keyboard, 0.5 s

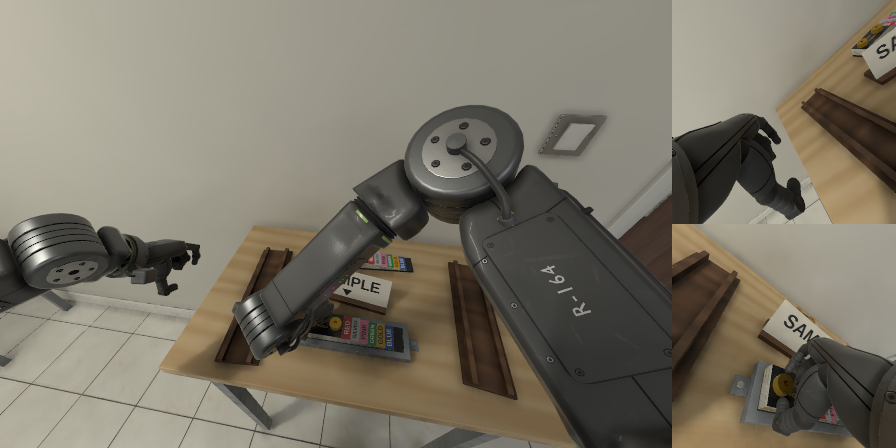R -52 468 240, 1 100 0, 49 0 87, 19, tips 6 17 91, 14 61 92, 6 37 55, -8 34 49, -18 31 46. L -304 373 284, 0 100 1, -15 1 -99, 33, tips 13 -8 91, 13 -70 93, 6 -37 62, -9 -34 56, -18 -32 49. Base. Camera 506, 0 64 77, 100 0 0

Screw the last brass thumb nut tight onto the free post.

R> d2 r10 w1 z4 thumb 3 1 1 middle 0 0 4 ring 0 0 4 little 1 1 3
